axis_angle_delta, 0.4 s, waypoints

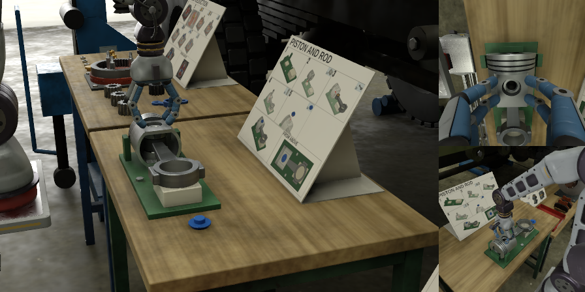R 650 -11 123, 0 0 -100, 100 0 0, 44, tips 18 -31 147, 18 29 146, -18 30 146, -18 -30 147. Camera 375 -1380 572, 28 89 -35, 95 -31 -2

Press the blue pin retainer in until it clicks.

position: -0.5 -4.1 2.1; rotation: 0.29 -0.95 0.08 0.5; gripper: 1.2; thumb: 0.0 1.1 -0.3; index: 0.0 -1.2 -0.3; middle: 0.0 -1.3 -0.3; ring: 0.0 1.3 -0.3
